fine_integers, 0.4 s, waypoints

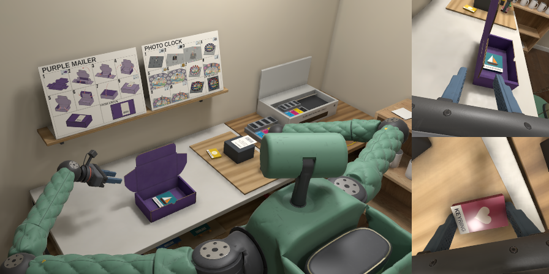R 682 -562 27, 8 -2 -100, -29 -96 0, 79. L 833 187 181, -2 -87 -50, -100 0 4, 45. Base. Camera -456 706 1285, 67 -50 -55, -58 -81 4
68202,-56248,2676,30958,-4633,1352,7852,83257,18679,18117,15901,-15538,8795,4495,0,0,0

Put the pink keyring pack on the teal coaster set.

68188,-56038,3912,30962,-4635,1352,7451,83259,18662,18114,15897,-15541,8802,4495,1,2,2
